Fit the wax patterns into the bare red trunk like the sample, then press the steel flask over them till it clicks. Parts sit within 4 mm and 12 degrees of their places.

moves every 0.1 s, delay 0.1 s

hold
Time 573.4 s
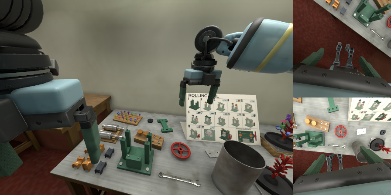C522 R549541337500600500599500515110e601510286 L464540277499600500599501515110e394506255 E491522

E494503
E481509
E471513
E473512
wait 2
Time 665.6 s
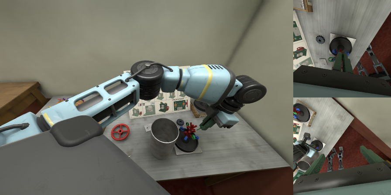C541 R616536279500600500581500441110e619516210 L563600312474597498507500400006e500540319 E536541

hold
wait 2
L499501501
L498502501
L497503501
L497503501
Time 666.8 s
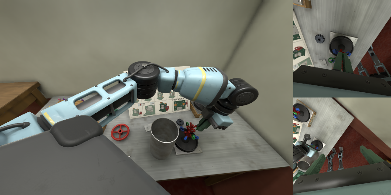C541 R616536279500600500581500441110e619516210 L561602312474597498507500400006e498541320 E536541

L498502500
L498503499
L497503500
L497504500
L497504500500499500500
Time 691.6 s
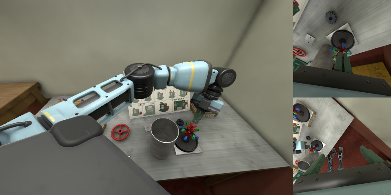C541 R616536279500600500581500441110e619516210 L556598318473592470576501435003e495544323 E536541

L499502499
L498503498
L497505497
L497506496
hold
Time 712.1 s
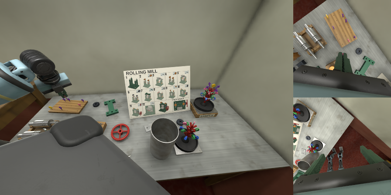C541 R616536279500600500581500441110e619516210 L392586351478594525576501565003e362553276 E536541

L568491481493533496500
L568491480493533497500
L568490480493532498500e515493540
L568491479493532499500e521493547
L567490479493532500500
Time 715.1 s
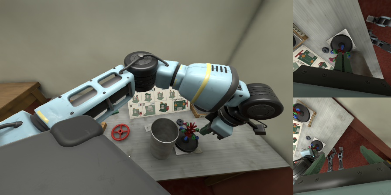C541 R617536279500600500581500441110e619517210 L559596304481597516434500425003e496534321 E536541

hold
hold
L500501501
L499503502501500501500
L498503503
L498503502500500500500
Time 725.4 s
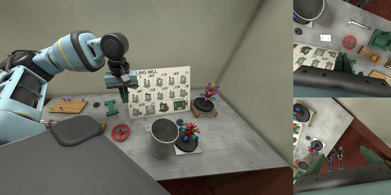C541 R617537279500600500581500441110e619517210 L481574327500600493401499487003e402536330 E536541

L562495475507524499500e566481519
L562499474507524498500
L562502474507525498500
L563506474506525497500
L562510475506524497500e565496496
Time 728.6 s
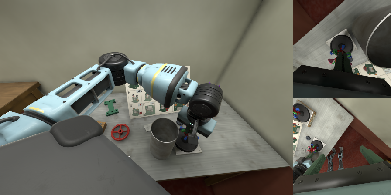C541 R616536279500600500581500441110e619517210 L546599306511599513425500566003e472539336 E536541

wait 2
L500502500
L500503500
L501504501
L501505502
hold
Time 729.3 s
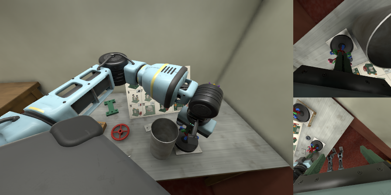C541 R617536279500600500581500441110e619517211 L546599306512598513425500566003e472539336 E536541

L501501501500500500500
L500501500
hold
hold
hold
hold
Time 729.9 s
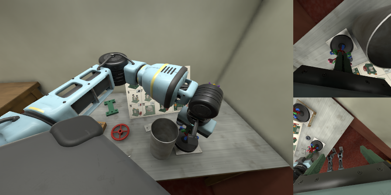C541 R616536279500600500581500441110e619517210 L546599305512598514425500566003e472539336 E536541

L500501500499500500500
L499502500
L499503500
L500504500
L501506502
hold
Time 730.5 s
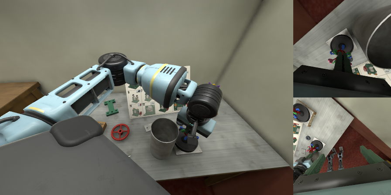C541 R616536279500600500581500441110e619517210 L546599306512598513425501566003e472539336 E536541

L500501500
L499501500
hold
hold
hold
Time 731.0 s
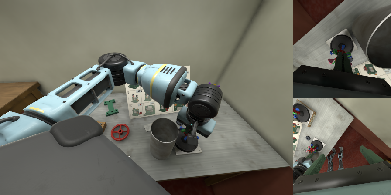C541 R616536279500600500581500441110e619517210 L546599305512598513425500566003e472539336 E536541

hold
L499502499
L499503499
L499504499
L500505500
L500507501
L500500500500500500500
hold
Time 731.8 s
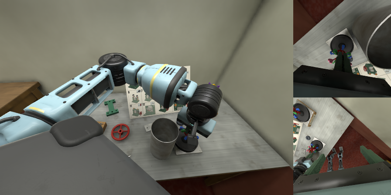C541 R617536279500600500581500441110e619517211 L546599306513598514425501566003e472539336 E536541

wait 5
L500501500
L500502500
L501503501
L502505502
hold
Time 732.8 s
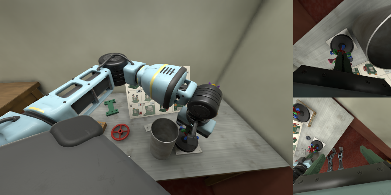C541 R616536279500600500581500441110e619517210 L546599306513598514425501566003e472539336 E536541

L500501500
hold
hold
hold
hold
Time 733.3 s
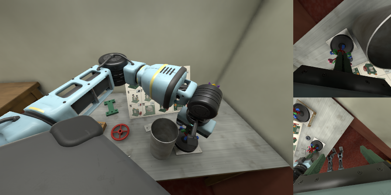C541 R616536279500600500581500441110e619517210 L546599305513598514425500566003e472539336 E536541

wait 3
L500502500
L501504501
L501505502
hold
L500501500
hold
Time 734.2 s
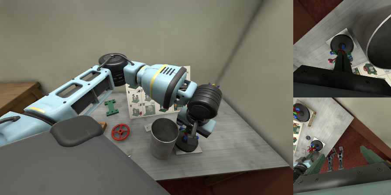C541 R617536279500600500581500441110e619517211 L546599306513598514425501566003e472539336 E536541

hold
hold
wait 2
L499502499
hold
L500503500
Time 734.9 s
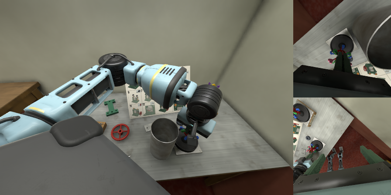C541 R616536279500600500581500441110e619517210 L546599305513598514425501566003e472539336 E536541

L501505501
L501506502
L500500500500500500500
L500501500
hold
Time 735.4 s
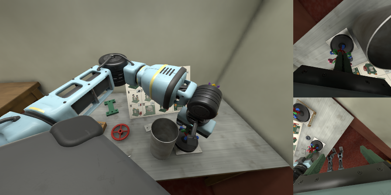C541 R616536279500600500581500441110e619517210 L546599305513598514425500566003e472539336 E536541

hold
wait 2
L499501499499500501500
L499502499498500502500
L498503499497500502500
L499504499
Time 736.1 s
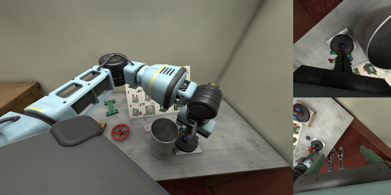C541 R616536279500600500581500441110e619516210 L546599305513598514425500566003e472540336 E536541

L500506501498501502500
hold
L500500500500499500500
hold
L500500500499500500500
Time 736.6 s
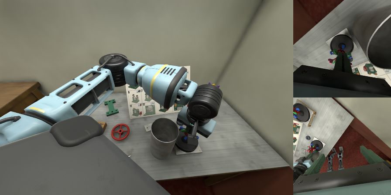C541 R616536279500600500581500441110e619517210 L546599305513598514424500566003e472540336 E536541

hold
hold
hold
L500500500500500500521
hold
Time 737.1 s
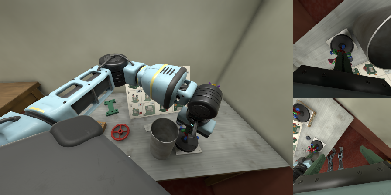C541 R616536279500600500581500441110e619516210 L546599305513598514425501566004e472540336 E536541

hold
hold
L500498500
L499493499
L497484497
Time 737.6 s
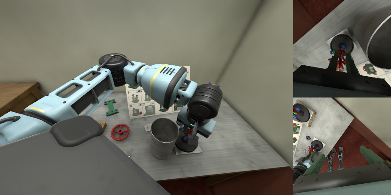C541 R616536279500600500581500441110e619516210 L546598305513598514425501566024e472540336 E536541

L495473495
L490466495499499500500
L475466500498494501500
L458470507498488502500e465481507
L445478515497483502500
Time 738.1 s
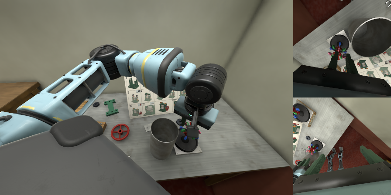C541 R616536279500600500581500441110e619517210 L535582305511599513419501559024e463531337 E536541

L438486518496480502493
L436490519495478503500
L436491520495478503500e432500500
L436493520495479502500e431502493
L435496519495479501500e428508487
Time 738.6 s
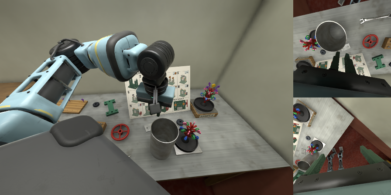C541 R616536279500600500581500441110e619517210 L502576315503600508403502524017e428530338 E536541

L435499519495478501500e428512481
L435503519495478501500e430516474
L437504520495479501500e433518466
L437505520495479500500
L437506519495479500500
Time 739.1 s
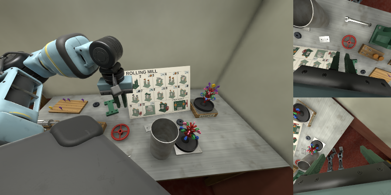C541 R616536279500600500581500441110e619517210 L471576324502600500401502488017e398537327 E536541

L437507519495479499500
L438509520495479499500
L438510520496479499500
L438510520496479498500e472514456
L439510520496479498500e478513460
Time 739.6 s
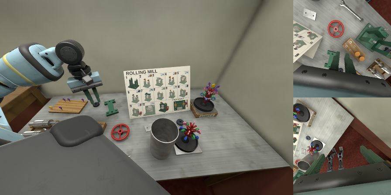C541 R616536279500600500581500441110e619516210 L438580335506600493413502451017e372545302 E536541

L439511520496479498500e484511466
L439512520497479497500e488501469
L440512521497479497500
L440510521497480497500
L440510522497480497500
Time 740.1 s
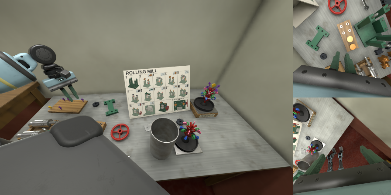C541 R616535279500600500581500441110e619516210 L401586346517598489441501419017e363548282 E536541

L440512522498479497500
L440512522498479496500e501503503
L440513522498479496500
L442518522499480496500
L448525521500482497500
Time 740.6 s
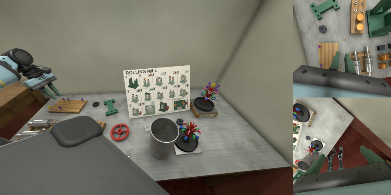C541 R616535278500600500581500441110e619516210 L369593356528596494476500403017e364547284 E536541

L459537518500485498500
L472544514500490499500
L486542509500494499500
L495535506
L499524503
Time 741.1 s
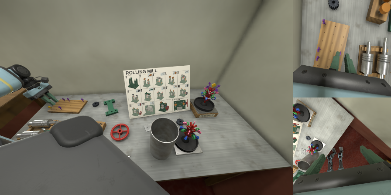C541 R616535278500600500581500441110e619516210 L355613362532595498493500400017e368549293 E536541

L501514502
hold
L500501500500500501500
L500500500
hold
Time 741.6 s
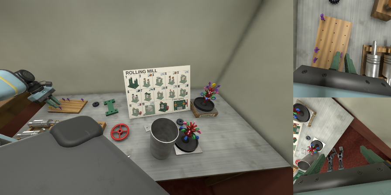C541 R616535278500600500581500441110e619516210 L355617362531595498493500400017e368550294 E536541

hold
L500501501
L500504501499500501500
L500508501
L500510501
L500509501
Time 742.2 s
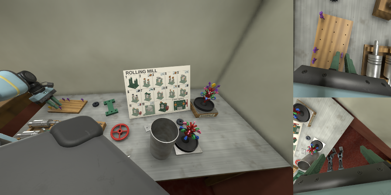C541 R616535278500600500581500441110e619516210 L355620362530595497493499400017e369550295 E536541

L501506500
L500503500
hold
hold
L500500500500499500483
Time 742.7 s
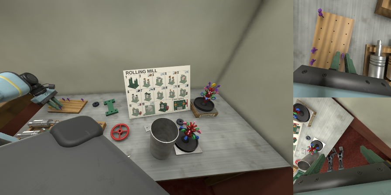C541 R616535278500600500581500441110e619516210 L355621362530595497493499400017e369550296 E536541

hold
L500500500500500500500
hold
hold
hold
L500493500
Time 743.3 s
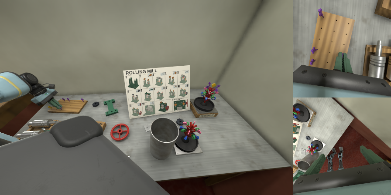C541 R616535278500600500581500441110e619516210 L355621362530595497493499400003e369550296 E536541

L500484500
L500472499
L502462498
L509451495500502500500e493495486
L518446492500504502500e492497484
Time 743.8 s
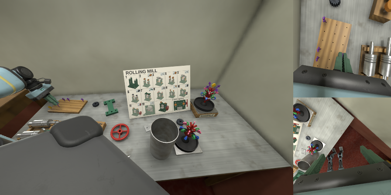C541 R616535278500600500581500441110e619516210 L355610362530595498494499400003e367548292 E536541

L530453487500507503500
L541466483500509504500
L552477479500511505500
L559485477501513506500
L563489476501514506500e497502489
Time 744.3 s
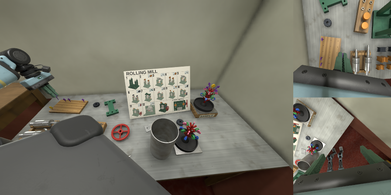C541 R617537279500600500581500441110e619517210 L373590356523597495481500402003e363548282 E536541

L564490476501514506500e499496496
L565490476502513506500e500491501
L565491475502513505500e503492510
L565491476502514505500e506496520
L565491476502514505500e510496529
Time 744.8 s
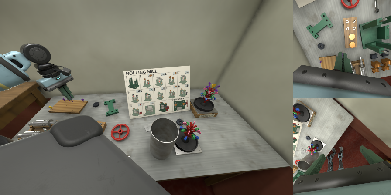C541 R616536279500600500581500441110e619516210 L410583342508600496455500411003e364545283 E536541

L565490476503514505500e515498538
L565491476502514505500
L565490477503514505500
L565492476503513505500
L565491476504513504500
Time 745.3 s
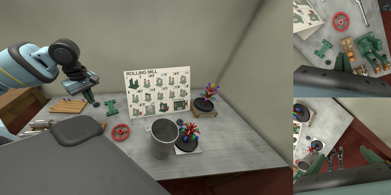C541 R617537279500600500581500441110e619517210 L440578331498600502436500423003e373544302 E536541

L565492477504514504500
L565493477504514504500e572486556
L565494477505514504500e579481547
L565495477506513504500e583471535
Re500501500 L565496477505513503500e581459520
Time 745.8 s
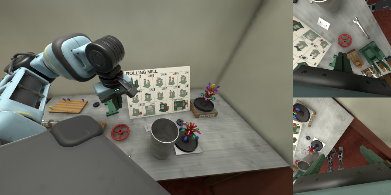C541 R616536279500600500581500441110e619517210 L478574318491599513418500443003e416533336 E536541

L565497477506514503500e579454507
L565500478506514503500e580467500
L565503478506514502500e580482494
L566506478506514501500e576487487
L566509478506513501500e572484478
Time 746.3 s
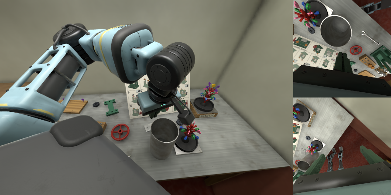C541 R616536279500600500581500441110e619517210 L513573306490596527406500465003e459518335 E536541

L566511479506513501500e568488472
L564512481506513501500e562500472
L561515483506513501500e555507472
L548518494505511500500
L530524507503507499500
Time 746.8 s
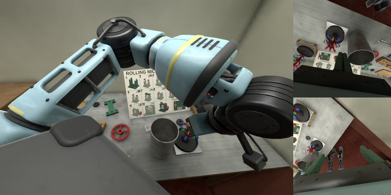C541 R616536279500600500581500441110e619517210 L543579296494592538401499486003e487516322 E536541

L515522514501504499500
L505516514
L500509509
hold
hold
